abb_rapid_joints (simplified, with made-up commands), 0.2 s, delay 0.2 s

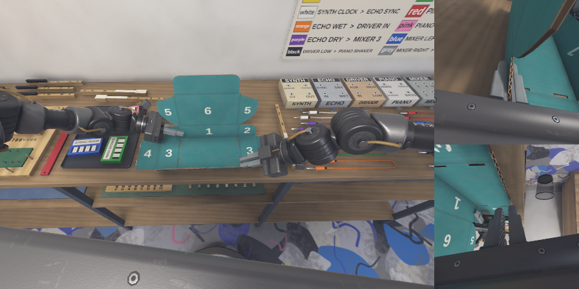R joints 76 39 -98 123 -34 -13 56, 424 -39 89, 8 72 -69, -96 -14 -26, 8. L joints 75 46 -125 81 16 41 -111, 556 198 35, 12 -93 -34, -99 -14 4, 3. Torso joints 736. Base. Head 7 55. Camera 121 9 601, 57 7 -82, 12 -99 0
T_ROB_R: MoveAbsJ [76.0,39.1,-97.8,123.5,-33.9,-12.8,56.0], v10, fine, tool0;
T_ROB_R: g_MoveTo 7.5;
T_ROB_L: MoveAbsJ [75.4,45.8,-124.7,80.8,15.9,40.9,-111.1], v10, fine, tool0;
T_ROB_L: g_MoveTo 2.6;
Set_torso [736.2];
Set_base [0.0,0.0,0.0];
Set_head [6.9,54.9];

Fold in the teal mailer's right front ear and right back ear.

T_ROB_R: MoveAbsJ [76.7,45.3,-99.4,132.0,-32.4,-20.2,15.7], v200, fine, tool0;
T_ROB_R: g_MoveTo 7.9;
T_ROB_L: MoveAbsJ [75.5,45.7,-124.9,80.7,15.7,40.8,-111.3], v20, fine, tool0;
T_ROB_L: g_MoveTo 0.4;
Set_torso [734.5];
